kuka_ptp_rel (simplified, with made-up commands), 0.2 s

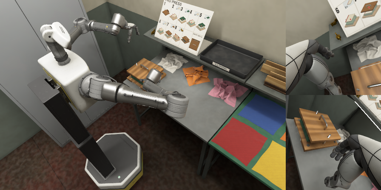R joints 50 73 -84 135 26 -44 58, 498 -194 988, 0 0 -100, 78 63 0, 54, tips 13 15 134, 25 86 136, 6 86 135, -11 87 131. L joints 68 52 -60 121 48 -98 90, 649 155 1173, 0 0 -100, -97 -24 0, 104, tips 9 10 133, 25 -110 136, 7 -113 136, -11 -44 71. Torso joints 851. Base. Camera -157 -923 2050, 38 53 -76, 70 -70 -14

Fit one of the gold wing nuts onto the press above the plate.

R: PTP_REL {A1 0.35, A2 -0.36, A3 -0.14, A4 -0.79, A5 0.71, A6 0.37, A7 -0.39}
R: GRIP(54.4)
L: PTP_REL {A1 0.01, A2 -0.31, A3 -0.20, A4 -1.06, A5 -0.06, A6 0.54, A7 -0.53}
L: GRIP(103.1)
SET_base({forward 17.5, left 0.0, turn_left 0.00})
